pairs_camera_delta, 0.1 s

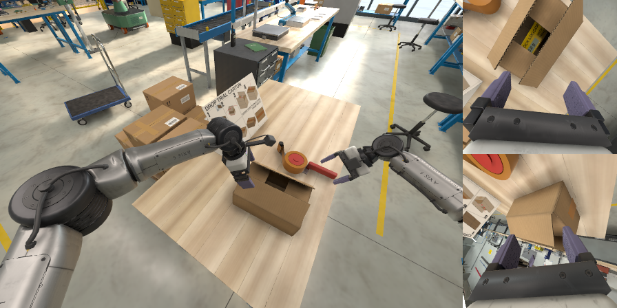R 366 61 625, -68 46 57, 44 88 -18, 75. L 54 55 551, 42 62 67, -9 76 -64, 94. Base. Head -12 50. Camera 704, 0 -64 -77

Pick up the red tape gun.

R: position x=+17 y=-21 z=+24 rotation rx=-11.0 ry=+17.3 rz=+9.0 | L: position x=+0 y=+0 z=+0 rotation rx=-0.1 ry=+0.0 rz=+0.0 | base forward=+0 left=+0 turn_left=+0.0 | head pan=-0.1 tilt=+0.0
